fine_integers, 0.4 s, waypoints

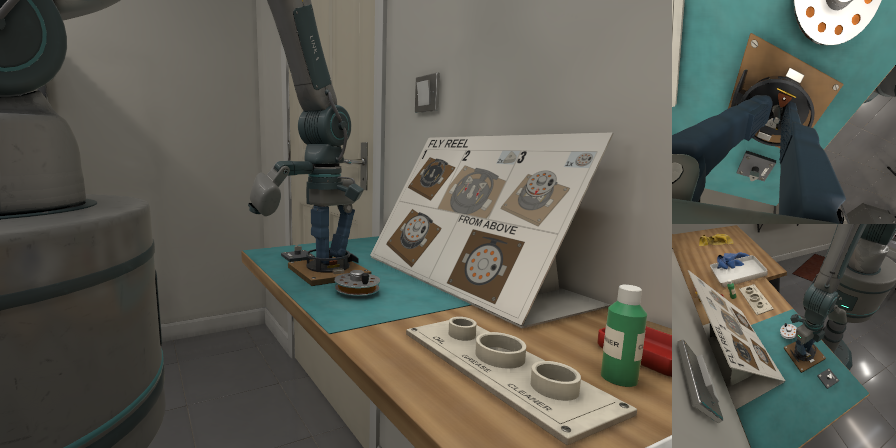R 523 38 35, -1 0 -100, -99 16 1, 17. Base. Camera -20 -566 248, 68 71 -18, 73 -69 0
52289,3800,3515,20298,-23899,-58,1684,0,0,0

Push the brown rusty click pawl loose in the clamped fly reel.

52203,3502,3634,19795,-23932,-541,1684,1,-4,0
